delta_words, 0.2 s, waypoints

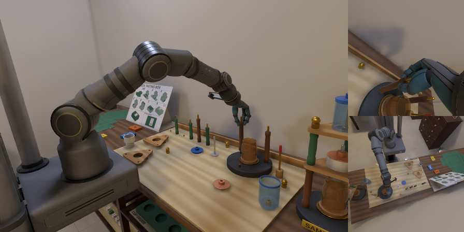R 256 316 850, 2 100 -2, 89 -2 46, 12, tips 13 27 104, 18 51 105, 4 51 105. Base. Camera 492, -2 30 95, 100 8 0

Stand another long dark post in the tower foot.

R down 8 tipaway 0 close 11t500515495i499491497m500494497 B500500500
